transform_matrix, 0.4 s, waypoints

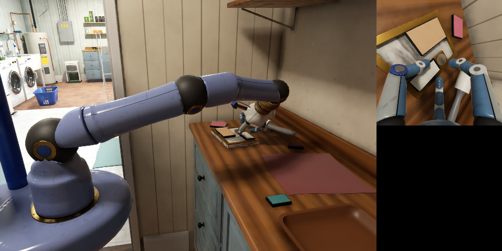R 723 120 51, 10 69 -72, 91 22 35, 44, tips 0 -30 146, 26 15 147, -26 15 147. Base. Camera 102 -636 409, 41 84 -34, 90 -44 -2
matrix: -0.398 0.911 0.105 0.723 0.692 0.223 0.687 0.120 0.602 0.346 -0.719 0.051; gripper: 0.044; thumb: 0.000 -0.030 0.146; index: 0.026 0.015 0.147; middle: -0.026 0.015 0.147
base: 0.000 0.000 0.000

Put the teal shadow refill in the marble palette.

matrix: -0.377 0.918 0.126 0.720 0.704 0.195 0.683 0.113 0.603 0.346 -0.719 0.074; thumb: 0.000 -0.029 0.146; index: 0.026 0.015 0.146
